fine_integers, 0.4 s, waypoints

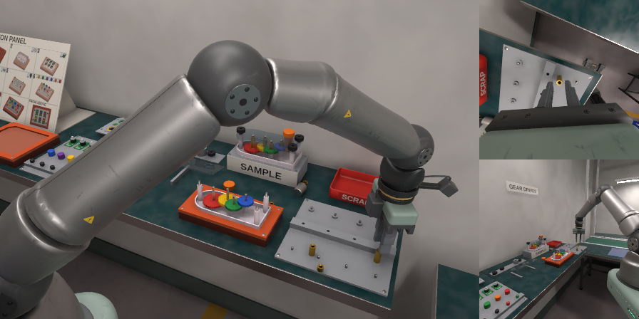R 156 -622 55, 0 0 -100, -98 17 0, 23. Base. Camera -342 -247 601, 83 -14 -54, -16 -99 0
15578,-62197,5458,20185,-24051,55,2287,0,0,0

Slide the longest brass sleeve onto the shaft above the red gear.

15575,-62088,3577,20188,-24057,37,2288,9,13,1
